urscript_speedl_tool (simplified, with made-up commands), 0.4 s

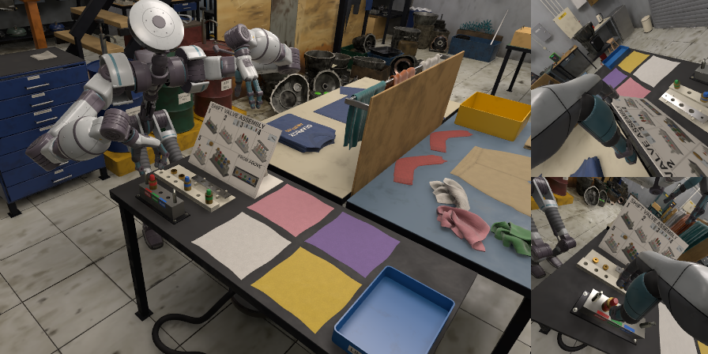R -397 784 1273, 3 100 0, 65 -2 76, 50, tips 21 23 153, 30 93 155, 6 93 155. L -50 597 1547, 0 100 0, -54 0 84, 119, tips 22 14 152, 30 -130 154, 6 -130 154. Base. Camera 941, 3 53 85, 100 -5 0

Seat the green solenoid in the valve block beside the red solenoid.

right: speedl(in_tool([-0.119, 0.093, -0.018, 0.03, 0.02, 0.00]), a=5)
right: rq_move(148)
right: set_thumb([0.000, 0.000, 0.000])
right: set_index([0.000, 0.000, 0.000])
right: set_middle([0.000, 0.000, 0.000])
left: speedl(in_tool([0.000, 0.000, 0.000, 0.00, 0.00, 0.00]), a=5)
left: rq_move(0)
left: set_thumb([0.000, 0.000, 0.000])
left: set_index([0.000, 0.000, 0.000])
left: set_middle([0.000, 0.000, 0.000])
set_base([0.000, 0.000, 0.000])
